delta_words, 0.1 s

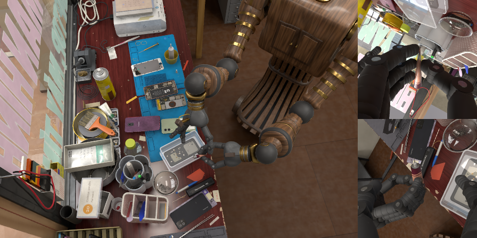R 43 1082 455, 2 78 -62, -76 42 50, 108, tips 0 -63 147, 23 103 129, 0 63 147, -23 102 129. L 74 1144 438, -90 42 14, 4 41 -91, 2, tips 0 12 145, 23 -6 147, 0 -7 147, -23 -9 147. Camera 1317, -2 89 46, 100 2 0

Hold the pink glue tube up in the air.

R down 1 near 1 tipaway 0 open 18t500487498i500500500m500511499r500500500 L right 1 down 1 near 1 tipaway 0 close 2t500493497i500504499m500504498r500505498
